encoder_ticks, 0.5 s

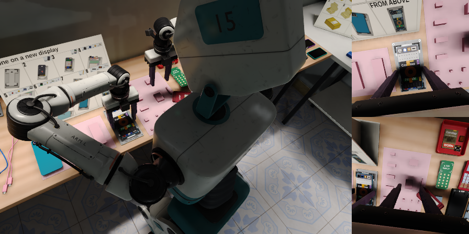R joints 113 38 -105 109 -73 85 -101, 421 -150 926, 0 0 -100, -21 -98 0, 62. L joints 108 25 -111 111 -79 73 -110, 388 77 851, 0 1 -100, -20 -98 0, 85. Torso joints 288. Base. Camera -91 364 1665, 35 -47 -81, -69 -71 12
3333,2485,858,3285,1216,3010,902,62,3278,2336,790,3314,1153,2879,792,85,288,0,0,2048

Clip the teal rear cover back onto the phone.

3333,2485,858,3285,1216,3010,902,62,3286,2339,798,3315,1162,2887,789,85,288,0,0,2048
